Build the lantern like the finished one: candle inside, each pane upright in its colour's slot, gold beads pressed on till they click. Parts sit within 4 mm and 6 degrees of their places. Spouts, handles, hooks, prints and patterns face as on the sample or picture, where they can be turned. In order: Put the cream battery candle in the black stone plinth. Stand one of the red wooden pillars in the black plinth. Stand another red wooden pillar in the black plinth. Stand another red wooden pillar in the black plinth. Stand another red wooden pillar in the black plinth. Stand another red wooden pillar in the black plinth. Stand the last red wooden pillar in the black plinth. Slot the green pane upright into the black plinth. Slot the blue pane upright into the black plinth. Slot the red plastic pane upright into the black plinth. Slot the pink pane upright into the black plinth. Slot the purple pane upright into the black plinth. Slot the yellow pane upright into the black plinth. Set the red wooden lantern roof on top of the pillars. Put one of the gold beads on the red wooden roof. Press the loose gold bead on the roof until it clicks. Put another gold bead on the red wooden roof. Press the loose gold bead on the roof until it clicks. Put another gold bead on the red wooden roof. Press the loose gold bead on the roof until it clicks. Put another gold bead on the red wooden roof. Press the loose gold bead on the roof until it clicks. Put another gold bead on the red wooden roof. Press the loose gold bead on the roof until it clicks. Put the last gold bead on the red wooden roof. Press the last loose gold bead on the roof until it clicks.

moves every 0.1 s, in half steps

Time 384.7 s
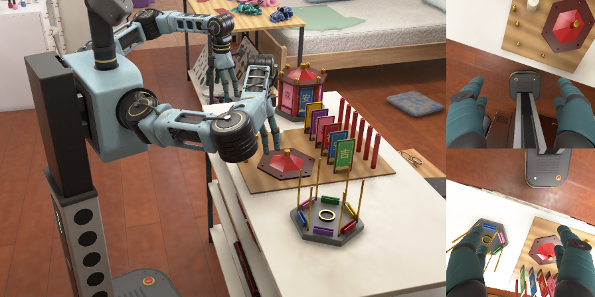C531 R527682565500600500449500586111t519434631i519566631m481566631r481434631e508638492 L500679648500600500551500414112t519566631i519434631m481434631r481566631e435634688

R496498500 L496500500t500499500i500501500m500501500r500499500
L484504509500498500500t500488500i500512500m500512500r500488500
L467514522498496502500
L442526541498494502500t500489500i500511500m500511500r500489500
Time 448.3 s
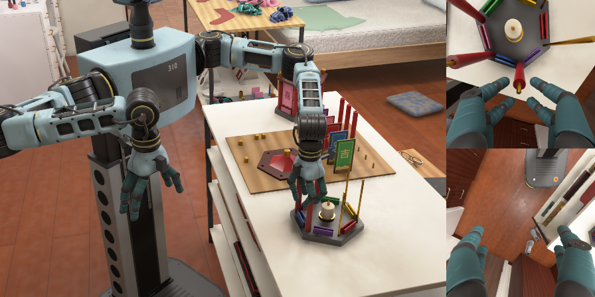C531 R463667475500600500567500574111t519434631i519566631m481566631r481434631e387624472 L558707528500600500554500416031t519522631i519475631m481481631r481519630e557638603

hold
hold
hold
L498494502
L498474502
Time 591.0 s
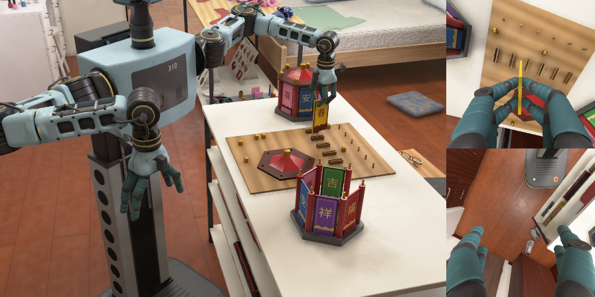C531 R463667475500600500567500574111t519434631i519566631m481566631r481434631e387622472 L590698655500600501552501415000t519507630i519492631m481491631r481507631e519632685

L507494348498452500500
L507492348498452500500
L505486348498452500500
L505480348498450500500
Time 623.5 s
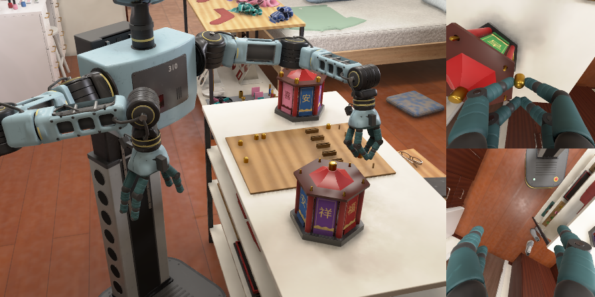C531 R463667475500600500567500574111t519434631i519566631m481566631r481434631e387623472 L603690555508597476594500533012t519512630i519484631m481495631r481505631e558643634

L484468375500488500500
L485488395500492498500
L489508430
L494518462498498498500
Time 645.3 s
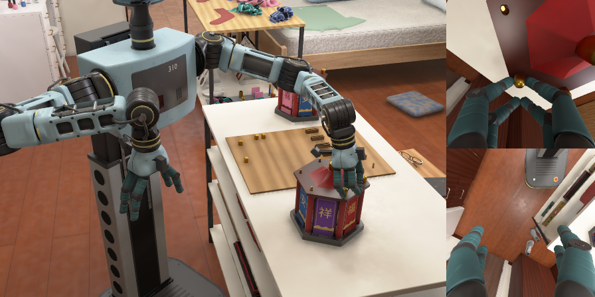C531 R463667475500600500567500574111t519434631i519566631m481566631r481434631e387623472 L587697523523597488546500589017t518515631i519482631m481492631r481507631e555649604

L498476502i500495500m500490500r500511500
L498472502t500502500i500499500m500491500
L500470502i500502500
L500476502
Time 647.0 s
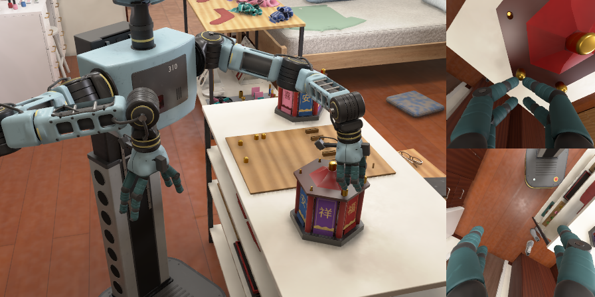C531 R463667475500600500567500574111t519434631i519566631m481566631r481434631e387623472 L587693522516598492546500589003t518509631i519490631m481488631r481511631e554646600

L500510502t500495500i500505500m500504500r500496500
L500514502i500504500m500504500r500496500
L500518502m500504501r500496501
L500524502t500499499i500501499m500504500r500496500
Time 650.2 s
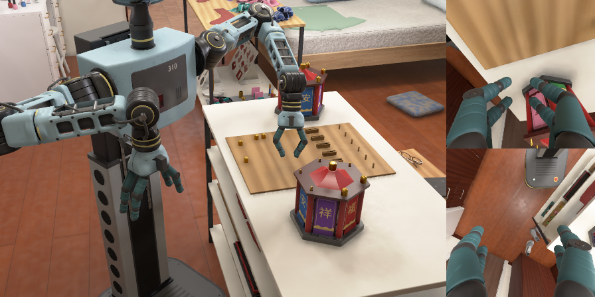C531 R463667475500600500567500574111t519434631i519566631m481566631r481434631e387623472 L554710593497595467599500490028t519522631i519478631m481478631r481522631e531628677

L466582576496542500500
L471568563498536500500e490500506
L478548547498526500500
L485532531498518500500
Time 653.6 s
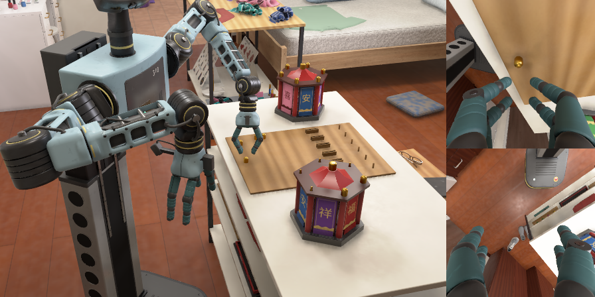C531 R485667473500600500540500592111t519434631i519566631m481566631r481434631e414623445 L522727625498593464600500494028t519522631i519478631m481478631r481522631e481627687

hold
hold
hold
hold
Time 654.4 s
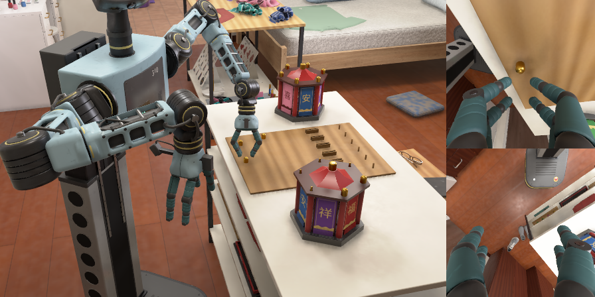C531 R485667472500600500540500592111t519434631i519566631m481566631r481434631e414623445 L521731626498593464600500495028t519522631i519478631m481478631r481522631e483628686

L498542504
L498528502
L498514500500500500500
hold
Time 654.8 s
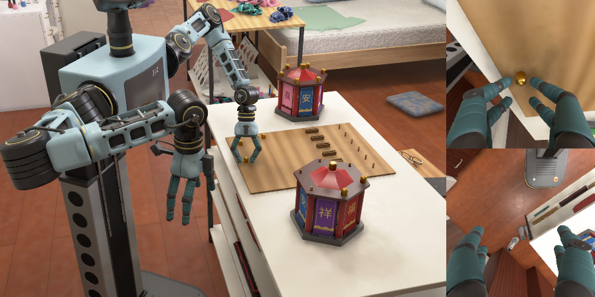C531 R485667472500600500540500592111t519434631i519566631m481566631r481434631e414623445 L521737626498593464600500495028t519522631i519478631m481478631r481522631e486631686

hold
hold
L498502502t500495500i500506500m500506500r500495500
L498504502
Lr500495500
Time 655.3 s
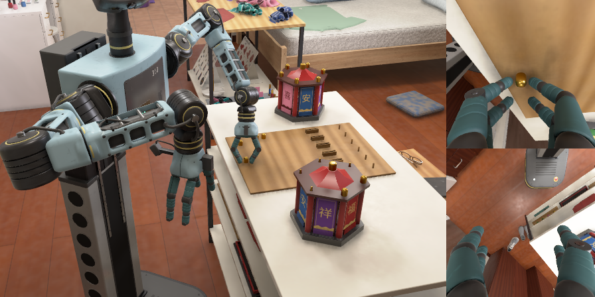C531 R485667472500600500540500592111t519434631i519566631m481566631r481434631e414623445 L521738627498593464600500495021t519519631i519482631m481481631r481519631e486631686

Lt500495500i500506500m500506500r500495500
Lt500495500i500506500m500506500r500495500
Lt500495500m500506500r500495500
Lt500501500i500501499m500506500r500495500
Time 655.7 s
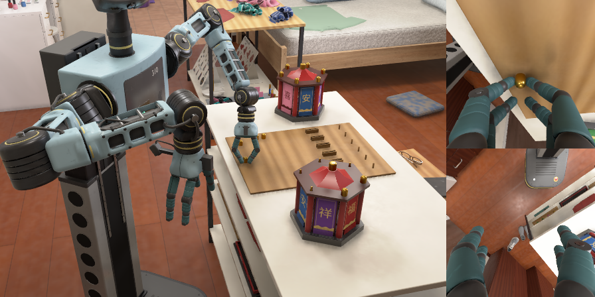C531 R485667472500600500540500592111t519434631i519566631m481566631r481434631e414623445 L521738627498593464600500495015t519515631i519484632m481488631r481514631e486631686

Lm500506500r500495500
Lm500506500r500495500
Lm500505500r500495500
Lr500495500
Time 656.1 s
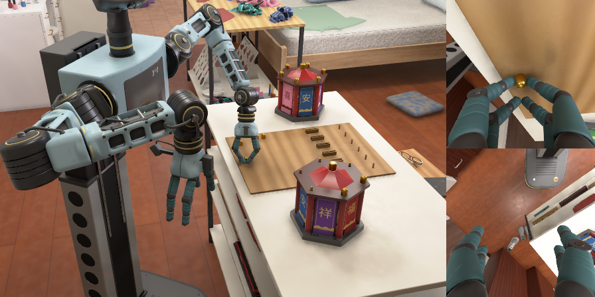C531 R485667472500600500540500592111t519434631i519566631m481566631r481434631e414623445 L521738627498593464600500495017t519516631i519483631m481494632r481509631e486631686

Lt500497499i500504498m500504498r500496498
Lt500493498i500510497m500510495r500491496
Lt500492497i500512496m500512494r500490494
Lr500490495
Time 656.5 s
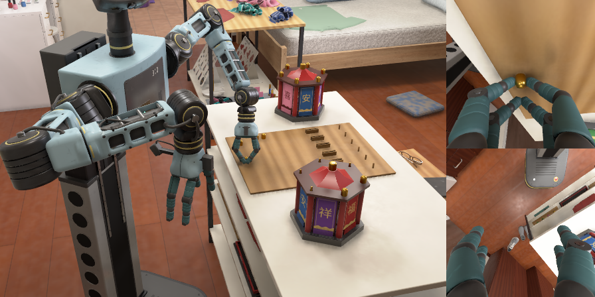C531 R485667472500600500540500592111t519434631i519566631m481566631r481434631e414623445 L521738627498593464600500495014t519515631i519485631m481495631r481507631e486631686

Lt500492497i500512496m500512494r500489495
Lr500489495
L498494500500498500500i500513495
L500474498500494500500t500492497m500513493r500488494
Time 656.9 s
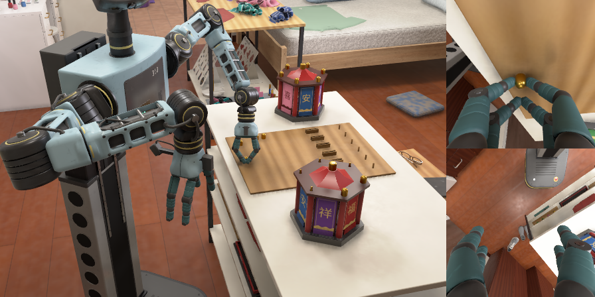C531 R485667472500600500540500592111t519434631i519566631m481566631r481434631e414623445 L521738627498593464600500495013t519514631i519485631m481496631r481507631e486631686

L506450494500486500500i500514495
L521426481500474500500t500491497i500514494r500487494
L536414466500464500500m500514493
L556412449500454500500t500489496i500517493m500516491r500484492
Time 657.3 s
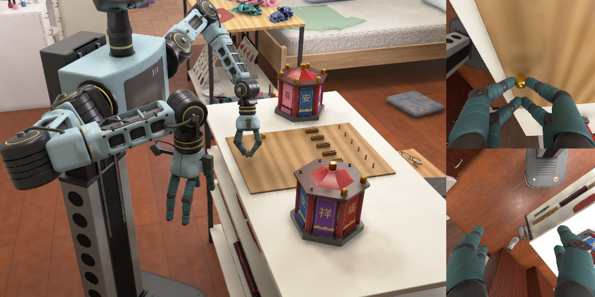C531 R485667472500600500540500592111t519434631i519566631m481566631r481434631e414623445 L524728624502593464600500507013t519514631i519486631m481496631r481507631e482627687

L569420439500450500500t500488495i500519491m500518489r500482490
L579430428498450500500t500486494i500521490m500520488r500480489
L585440424498448498500t500485493i500524488m500522486r500478487
L588446422500448498500t500485494
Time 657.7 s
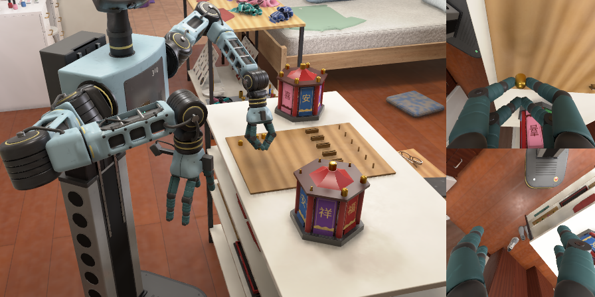C531 R485667472500600500540500592111t519434631i519566631m481566631r481434631e414623445 L536717614511593466594500533012t519514630i519486631m481496630r481507630e486630685

L590450420500448498500
L590452418500448500500t500486494m500522487
L590452418498448498500
L590452418498448498500
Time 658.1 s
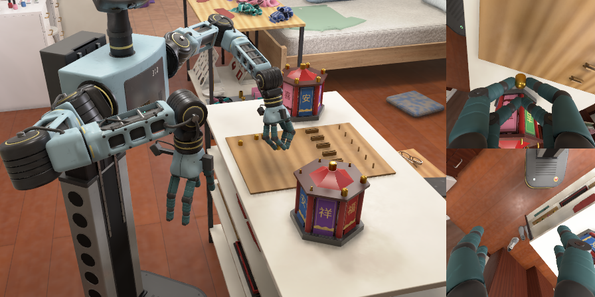C531 R485667472500600500540500592111t519434631i519566631m481566631r481434631e414623445 L549710603519594471584500555012t519514630i519486631m481496630r481507630e499639680

L590452418498448498500e587546428
L590452418500446498500e588538416
L590452418500448498500
L590452418500448498500
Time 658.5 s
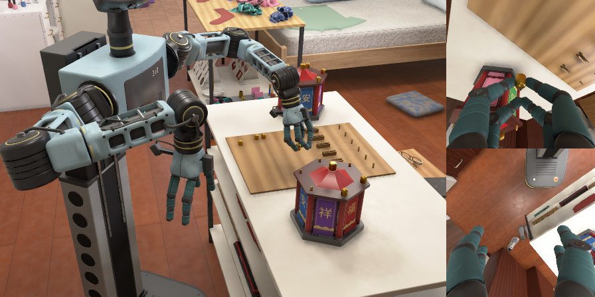C531 R485667472500600500540500592111t519434631i519566631m481566631r481434631e414623445 L566702589528594478562500579012t519514630i519486631m481496630r481507630e513646667

L590452418500448498500
L588454418500448498500
L590454418500448498500
L590456418500448498500
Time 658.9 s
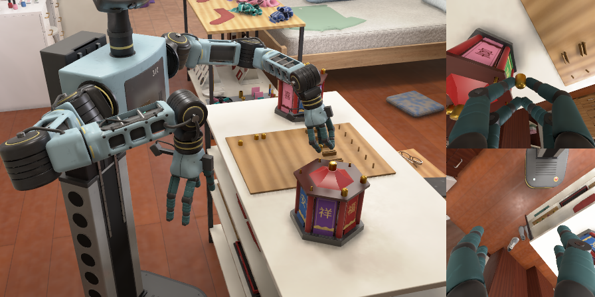C531 R485667472500600500540500592111t519434631i519566631m481566631r481434631e414623445 L581695576533594487537500593012t519514630i519486631m481496630r481507630e524649649

L588458420500450498500
L581468426500462498500
L569478439500476498500
L550492456
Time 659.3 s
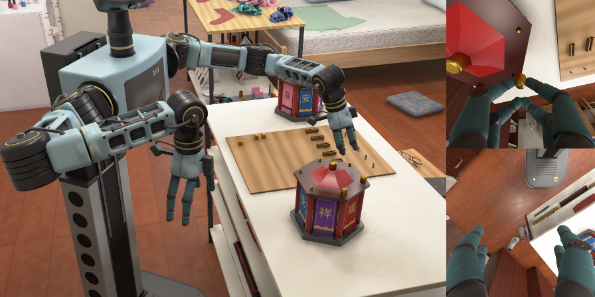C531 R485667472500600500540500592111t519434631i519566631m481566631r481434631e414623445 L594689564534594495515500599012t519514630i519486631m481496630r481507630e530647629

L531502475
L516508489
L508508498500500498500
L502506502
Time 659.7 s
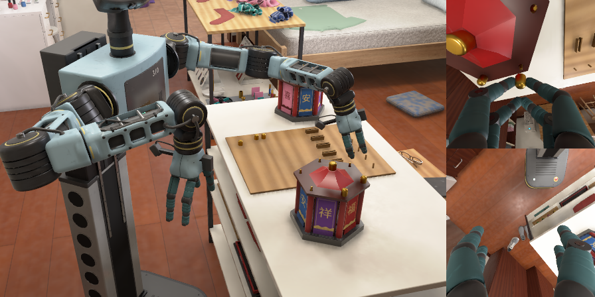C531 R485667472500600500540500592111t519434631i519566631m481566631r481434631e414623445 L598690560535594495513500599012t519514630i519486631m481496630r481507630e531646622

hold
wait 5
L498498504
hold
hold
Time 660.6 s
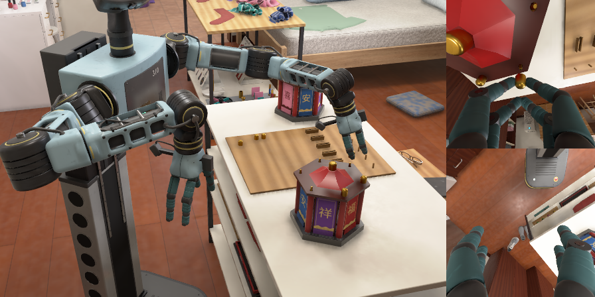C531 R485667472500600500540500592111t519434631i519566631m481566631r481434631e414623445 L599690560535593495513500599012t519514630i519486631m481496630r481507630e531646622

hold
L498500502
L498504502
L498508504
L498512504
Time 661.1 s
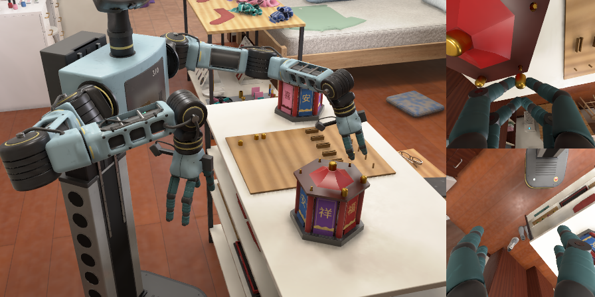C531 R485667472500600500540500592111t519434631i519566631m481566631r481434631e414623445 L599691560535593495513500599012t519514630i519486631m481496630r481507630e531647622

L498514504
L498514502
L498514502
L498514502
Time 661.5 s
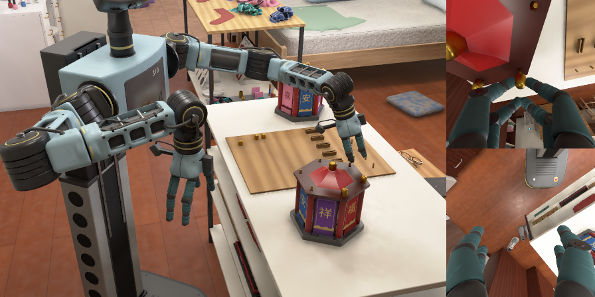C531 R485667472500600500540500592111t519434631i519566631m481566631r481434631e414623445 L599693561535593495513500599012t519514630i519486631m481496630r481507630e531648623

L498516502
L498516502
L498516502
L498514502
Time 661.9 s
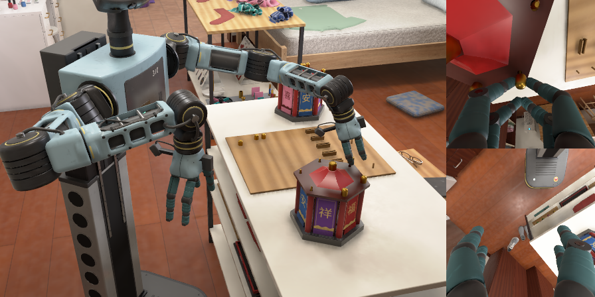C531 R485667472500600500540500592111t519434631i519566631m481566631r481434631e414623445 L599695561536593495513500599012t518514630i519486630m481496630r481507630e530649623

L498498502
hold
hold
hold
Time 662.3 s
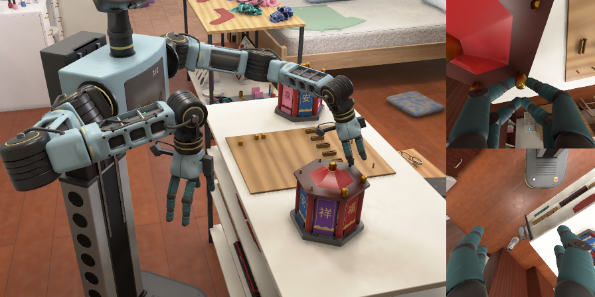C531 R485667472500600500540500592111t519434631i519566631m481566631r481434631e414623445 L599695561535593495513500599012t518514630i519486630m481496630r481507630e530649622

hold
hold
L498486502
L498474502
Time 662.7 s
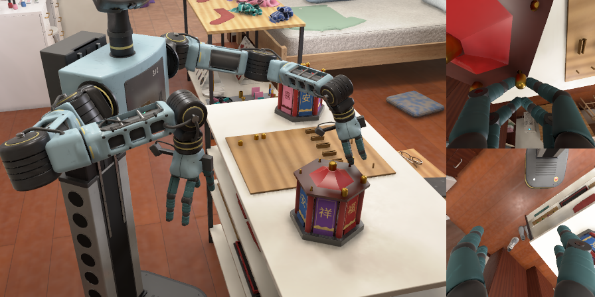C531 R485667472500600500540500592111t519434631i519566631m481566631r481434631e414623445 L599694561535593495513500599012t518514630i519486630m481496630r481507630e530648623

L498468502
L496472502
L498480502
L498486502
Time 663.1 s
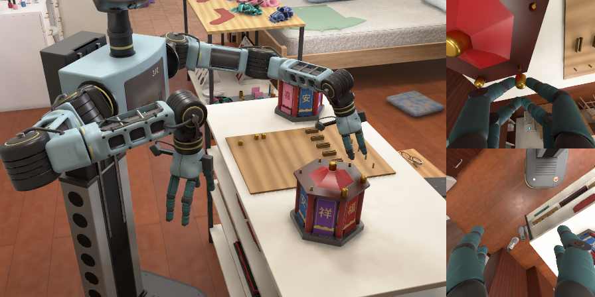C531 R485667472500600500540500592111t519434631i519566631m481566631r481434631e414623445 L599690561535593495513500599012t518514630i519486630m481496630r481507630e531647623

hold
hold
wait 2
L498502500
L496506500
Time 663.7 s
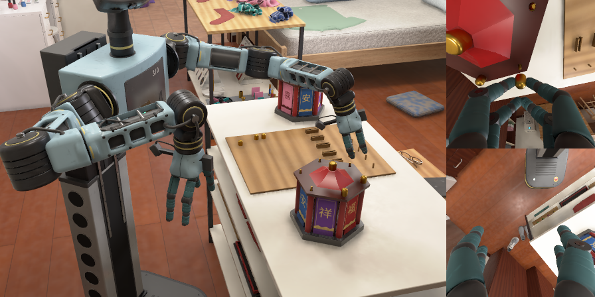C531 R485667472500600500540500592111t519434631i519566631m481566631r481434631e414623445 L599690561535593495513500599012t518514630i519486630m481496630r481507630e531646623

L496512500
L496514500
L498514502
L498514502
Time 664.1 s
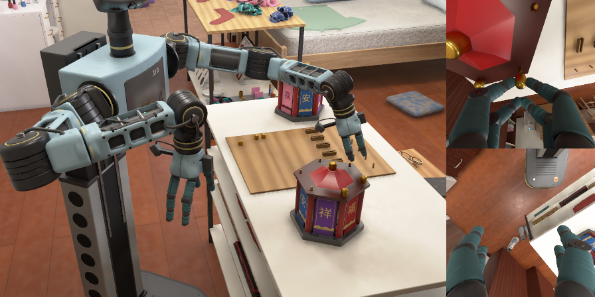C531 R485667472500600500540500592111t519434631i519566631m481566631r481434631e414623445 L598692560535593495513500599012t518514630i519486630m481496630r481507630e531647622

L498514502
L498514502
L498514502
L496514502
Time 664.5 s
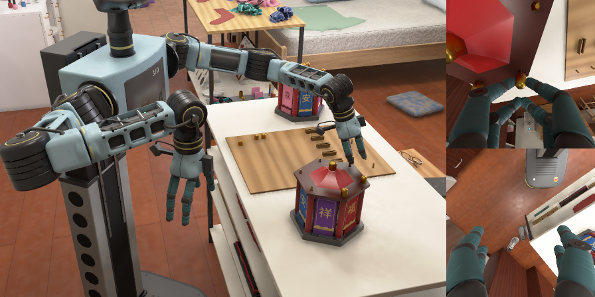C531 R485667472500600500540500592111t519434631i519566631m481566631r481434631e414623445 L599694560535593495513500599012t518514630i519486630m481496630r481507630e530648622

L496514502
L498512502
L498506502
hold
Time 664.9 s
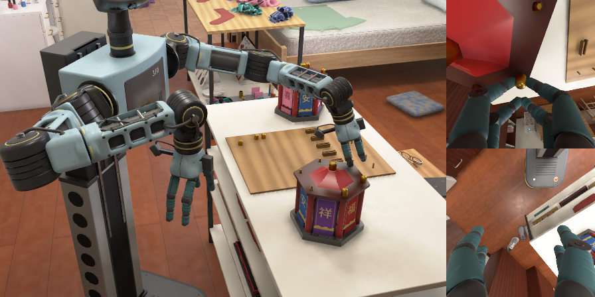C531 R485667472500600500540500592111t519434631i519566631m481566631r481434631e414623445 L598696560535593495513500599012t519514630i519486630m481496630r481507630e530649622

hold
L498498502t500488495i500522489m500520488r500480489
L498496502t500494498i500510496m500509496r500491496
L498492502t500501500i500499500m500499500r500501500
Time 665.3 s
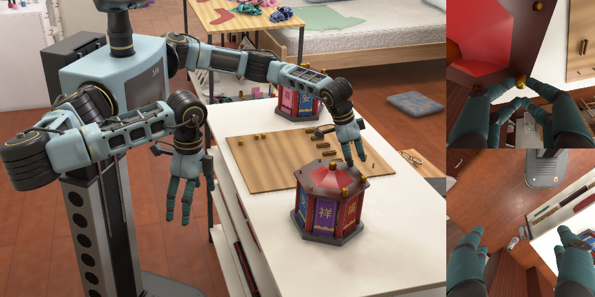C531 R485667472500600500540500592111t519434631i519566631m481566631r481434631e414623445 L598697560535593495513500599013t519514630i519486631m481496631r481507631e530649622

L498488502t500502500i500497500m500497500r500503500
L498480502t500504500i500496500m500496500r500504500
L498472502t500506500i500495500m500488500r500509500
L498470502t500506500i500495500m500488500r500509500
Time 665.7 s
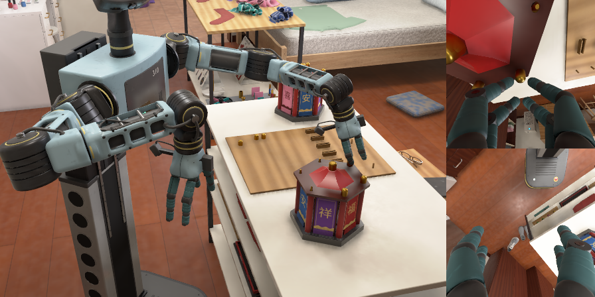C531 R485667472500600500540500592111t519434631i519566631m481566631r481434631e414623445 L598693560536593495513500599022t519519631i519481631m481489631r481513631e531648623

L498472502t500501500i500499500
L498480502r500504500
hold
hold
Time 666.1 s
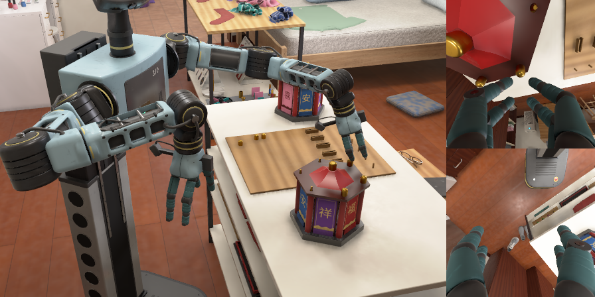C531 R485667472500600500540500592111t519434631i519566631m481566631r481434631e414623445 L598691560535593495513500599023t519519630i519480631m481482631r481518631e531647623

Lm500499500r500501500
L498498502
hold
Lt500497500i500504500m500504500r500496500
L500500502500500506500
L500500502503500512500t500496500m500504500r500496500
L502502502503500520500t500497500i500504500m500504500r500496500
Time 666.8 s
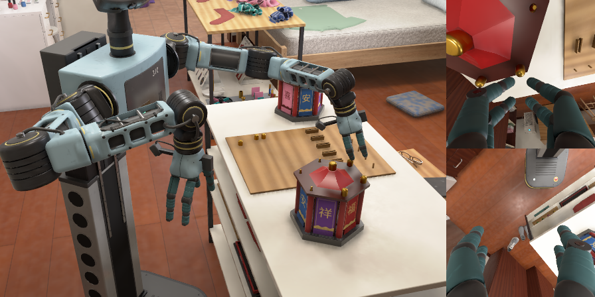C531 R485667472500600500540500592111t519434631i519566631m481566631r481434631e414623445 L599691560534594495513500599017t519517630i519483631m481484631r481516631e531646621

L502504500503500524500t500497500i500504500m500504500r500496500
L502504502503500522500t500497500i500504500m500504500r500496500
L500502500503500518500t500496500i500504500m500504500r500496500
L498500502503500514500i500504500m500504500r500496500
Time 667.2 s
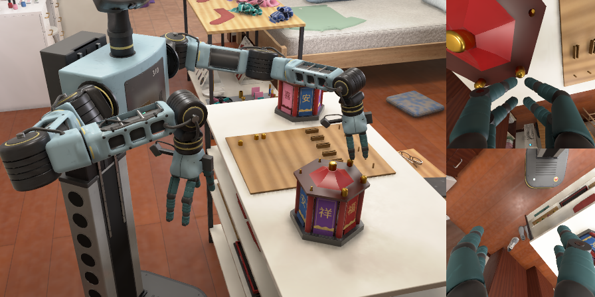C531 R485667472500600500540500592111t519434631i519566631m481566631r481434631e414623445 L599691560521598497513500599009t519513630i519488631m481489631r481511631e531644614

L498500502t500496500i500504500m500504500r500496500
L498502502t500496500i500504500m500504500r500496500
L498508504500500502500i500504500m500504500r500496500
L498514502t500496500i500504500m500504500r500496500
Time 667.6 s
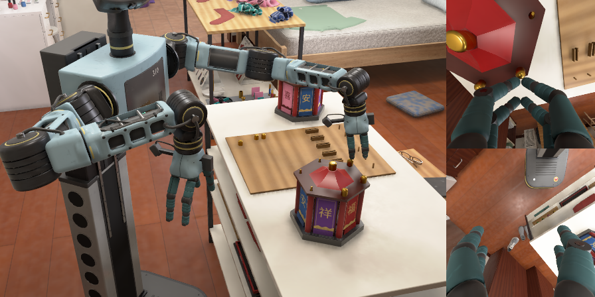C531 R485667472500600500540500592111t519434631i519566631m481566631r481434631e414623445 L599692560518598498513500599000t518508630i519492631m481493631r481507631e530643611

L498518502i500504500m500501500r500499500
L498520502t500501500i500501499m500502499r500498499
L498520502t500495498i500509496m500510496r500490496
L498524502
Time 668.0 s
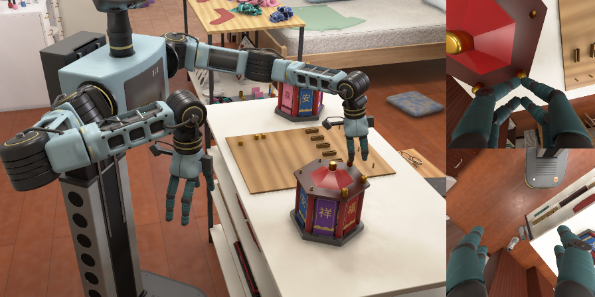C531 R484667472500600500540500592111t519434631i519566631m481566631r481434631e414623445 L599694560517598498513500599000t518508631i519493631m481493631r481507631e530644610

L500526502
hold
hold
hold
